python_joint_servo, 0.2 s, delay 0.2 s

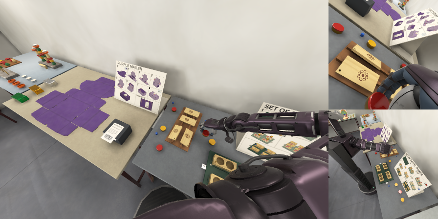R joints 17 99 -61 118 -99 11 172, 330 -350 102, -1 0 -100, 86 51 -1, 30, tips 12 18 104, 20 61 105, 5 61 105, -9 36 47, -18 35 43. Torso joints 708. Base. Camera 123 -29 646, 62 -22 -75, -33 -94 0
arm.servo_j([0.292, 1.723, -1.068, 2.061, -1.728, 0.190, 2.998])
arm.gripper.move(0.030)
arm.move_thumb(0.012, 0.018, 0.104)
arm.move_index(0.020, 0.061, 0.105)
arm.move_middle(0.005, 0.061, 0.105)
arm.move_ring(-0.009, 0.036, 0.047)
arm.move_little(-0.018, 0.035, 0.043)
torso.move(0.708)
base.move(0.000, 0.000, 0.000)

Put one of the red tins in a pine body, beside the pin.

arm.servo_j([0.928, 1.758, -1.679, 2.105, -1.793, 0.244, 3.010])
arm.gripper.move(0.016)
arm.move_thumb(0.013, 0.036, 0.100)
arm.move_index(0.019, 0.053, 0.103)
arm.move_middle(0.005, 0.052, 0.102)
arm.move_ring(-0.009, 0.035, 0.047)
